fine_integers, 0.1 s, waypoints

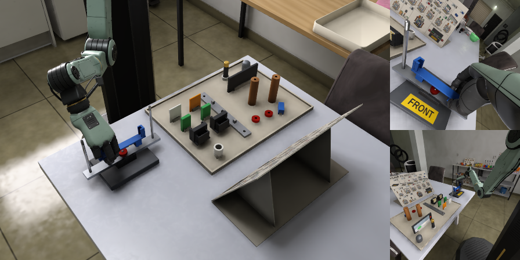R 636 31 851, -2 1 -100, 78 62 -1, 18, tips 20 37 148, 31 74 150, 9 74 149, -14 51 68. Base. Camera 1455 265 1778, -70 3 -71, 4 100 1
63596,3131,85077,-13597,-28130,-11,1768,1974,3721,14809,3103,7370,15010,868,7427,14946,-1370,5074,6804,0,0,0

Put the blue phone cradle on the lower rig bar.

63590,3074,84702,-13611,-28128,-23,339,2243,6143,13982,2890,6107,14599,789,6401,14526,-1368,5078,6797,19,-1,-2
